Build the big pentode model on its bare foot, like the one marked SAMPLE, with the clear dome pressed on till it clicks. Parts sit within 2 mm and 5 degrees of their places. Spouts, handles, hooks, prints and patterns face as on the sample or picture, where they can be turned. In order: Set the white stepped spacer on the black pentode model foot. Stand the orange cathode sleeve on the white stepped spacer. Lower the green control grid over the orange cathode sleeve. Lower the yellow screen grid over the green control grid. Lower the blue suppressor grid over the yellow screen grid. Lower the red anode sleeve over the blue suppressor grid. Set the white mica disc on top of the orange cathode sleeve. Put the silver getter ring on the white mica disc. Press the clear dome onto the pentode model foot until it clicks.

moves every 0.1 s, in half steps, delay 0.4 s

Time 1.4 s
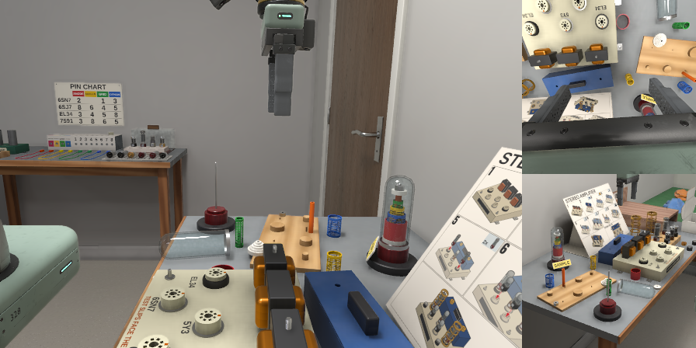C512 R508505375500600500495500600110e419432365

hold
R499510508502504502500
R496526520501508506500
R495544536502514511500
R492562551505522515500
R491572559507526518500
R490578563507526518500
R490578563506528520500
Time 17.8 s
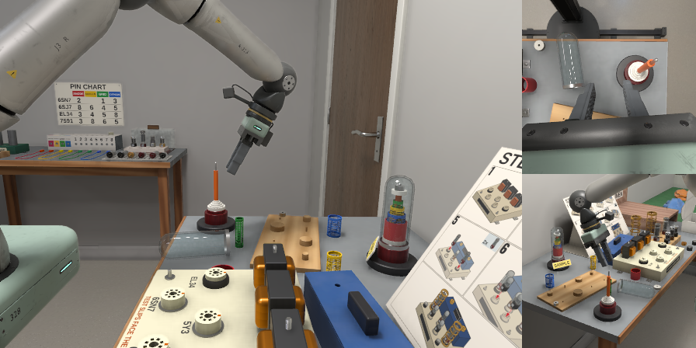C512 R485543443454588492483500599038e448454396

R504524491500494498500
R501510496
hold
hold
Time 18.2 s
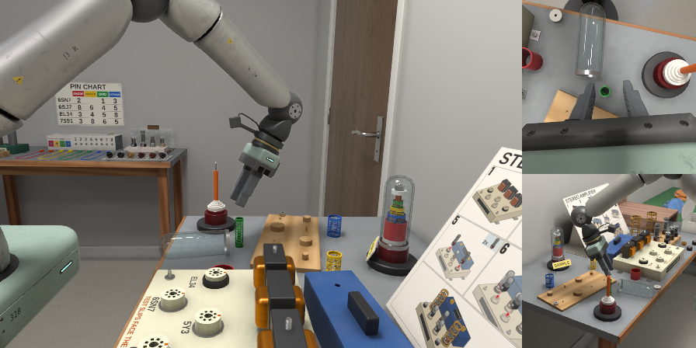C512 R489558433456588483464499593038e453459395

hold
R500522500
R500542500
R502542500
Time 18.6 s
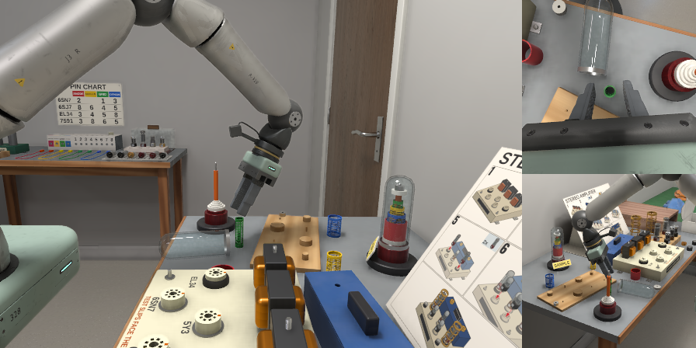C512 R489561431457588482461500592038e454460395

R500532500
R500518500
hold
hold
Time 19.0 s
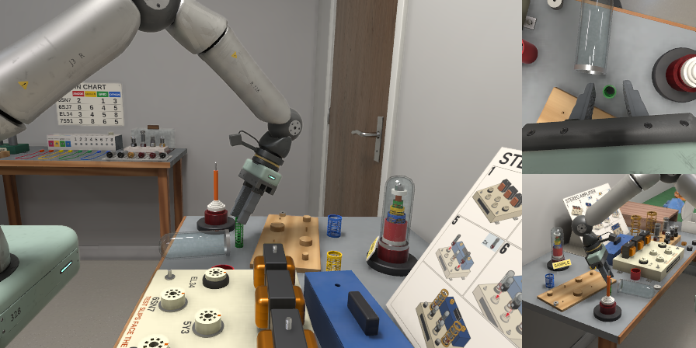C512 R489567431457588482461500592038e456462396

R500500500500500500476
hold
hold
hold
R500496500
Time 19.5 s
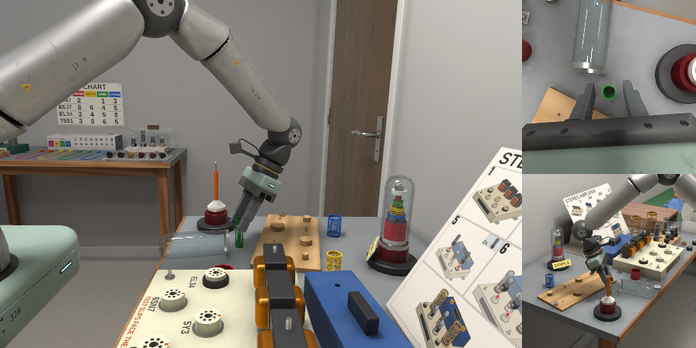C512 R489570431457588482461500592038e457464397

R500484500
R500466502
R497440507
R491420517
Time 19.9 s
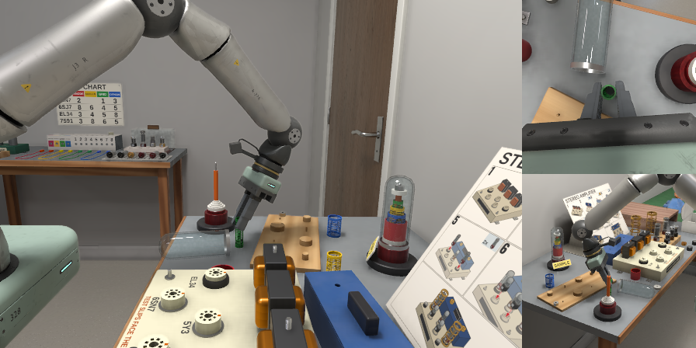C512 R489570431457588482461500592018e457464397

R480412531
R473412544
R470416551
R470420553
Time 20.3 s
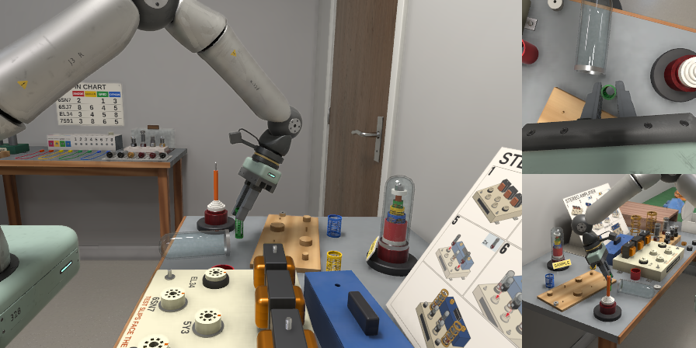C512 R489562432457588482461500592018e454461396

R467422559
R464426560
R467434559
R470444553
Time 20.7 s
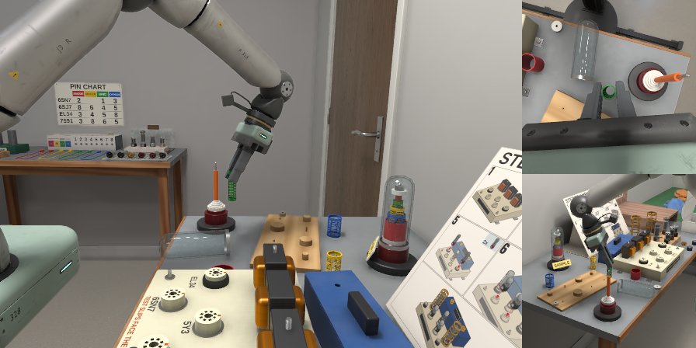C512 R484543441457589482461500592018e447454396

R476474540
R485500524
R494508511
hold
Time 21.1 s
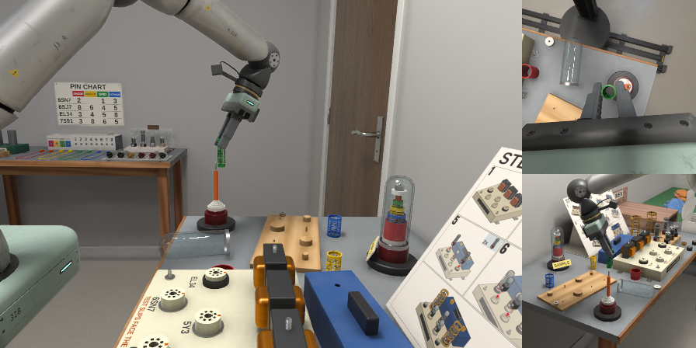C512 R476527453457588482461500592018e442452400

hold
hold
R500520498
R500538498
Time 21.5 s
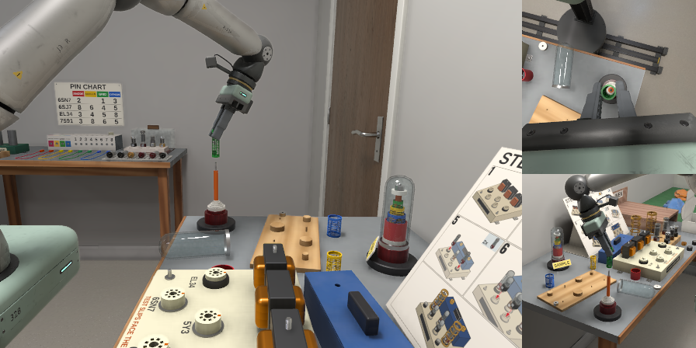C512 R473524459457588482461500592018e441453402

R502540500
R500536500
R500538500
R500544500
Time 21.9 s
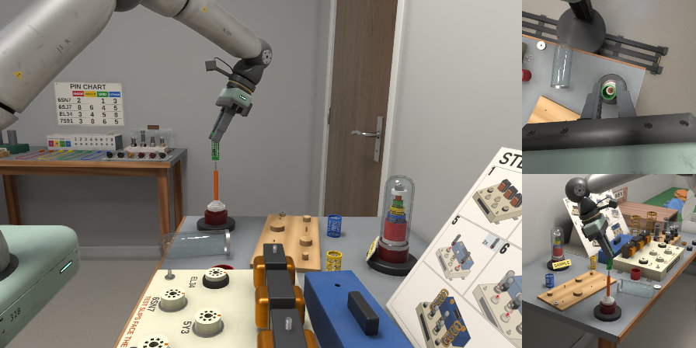C512 R472527459457588482461500592018e441453402

R500556500
R500562500
R500556500
R500548500
